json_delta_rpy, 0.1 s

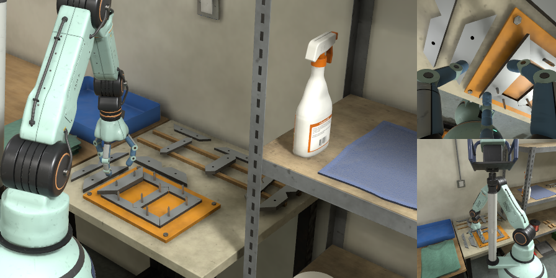R 255 350 69, -1 1 -100, 39 -92 -1, 70, tips 0 -41 147, 38 23 147, -37 23 146. Base. Camera -281 -1295 1059, 40 79 -47, 89 -45 1

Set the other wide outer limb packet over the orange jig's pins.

{"arm": {"position": {"x": -4.4, "y": 11.2, "z": -5.5}, "grip": 0.48}}
